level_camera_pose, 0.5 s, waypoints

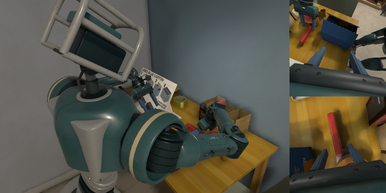R 270 702 870, -22 90 37, 85 -1 53, 60. L -4 525 878, 45 74 -50, -75 1 -66, 70. Base. Camera 756, -3 46 88, 100 7 0
R568676467478590537585499553060 L499631469545574450425501434070 B500500500

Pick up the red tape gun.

R566684471478590537585499553060
